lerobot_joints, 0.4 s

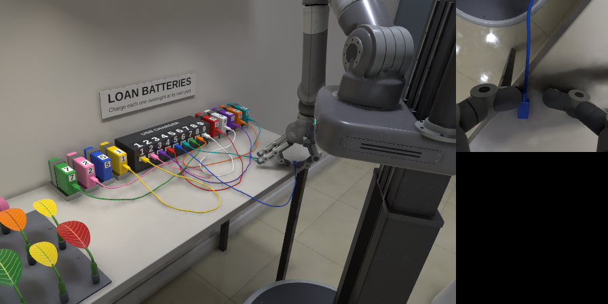R joints 63 53 -7 135 132 15 145, 184 -293 4, 7 1 -100, 99 14 7, 22, tips 0 -23 157, 30 125 157, 0 22 160, -30 123 158. Torso joints 868. Base. Camera 223 848 608, 16 -88 -46, -97 -22 8
{"j1.pos": 63.2, "j2.pos": 53.3, "j3.pos": -6.7, "j4.pos": 135.5, "j5.pos": 132.0, "j6.pos": 15.4, "j7.pos": 144.7, "grip.pos": 14, "thumb_x.pos": 0.0, "thumb_y.pos": -23.3, "thumb_z.pos": 157.3, "index_x.pos": 30.3, "index_y.pos": 124.9, "index_z.pos": 156.8, "middle_x.pos": 0.0, "middle_y.pos": 21.5, "middle_z.pos": 159.8, "ring_x.pos": -30.3, "ring_y.pos": 123.5, "ring_z.pos": 158.2, "t1.pos": 867.8, "forward.pos": 0.0, "left.pos": 0.0, "turn_left.pos": 0.0}

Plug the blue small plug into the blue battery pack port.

{"j1.pos": 63.1, "j2.pos": 53.3, "j3.pos": -6.7, "j4.pos": 135.5, "j5.pos": 131.9, "j6.pos": 15.5, "j7.pos": 144.6, "grip.pos": 7, "thumb_x.pos": 0.0, "thumb_y.pos": -17.3, "thumb_z.pos": 157.3, "index_x.pos": 30.3, "index_y.pos": 124.7, "index_z.pos": 157.1, "middle_x.pos": 0.0, "middle_y.pos": 16.5, "middle_z.pos": 159.8, "ring_x.pos": -30.3, "ring_y.pos": 124.5, "ring_z.pos": 157.2, "t1.pos": 867.7, "forward.pos": 0.1, "left.pos": 0.0, "turn_left.pos": 0.0}
